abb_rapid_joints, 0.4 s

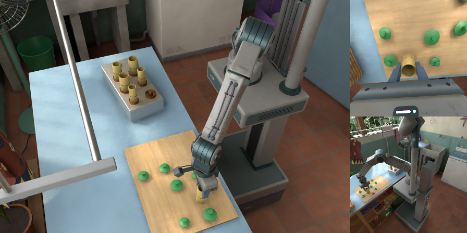R joints -60 48 -15 93 17 42 36, 423 423 881, -1 0 -100, 0 -100 0, 38. Torso joints 567. Base. Camera 712 947 1896, -23 -63 -74, -94 34 0
MoveAbsJ [-59.6,48.3,-15.0,92.6,17.3,42.0,36.3], vmax, fine, tool0;
g_MoveTo 37.6;
Set_torso [567.1];
Set_base [0.0,0.0,0.0];

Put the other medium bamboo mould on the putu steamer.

MoveAbsJ [-58.8,44.6,-15.4,95.9,16.7,42.2,35.1], vmax, fine, tool0;
g_MoveTo 27.7;
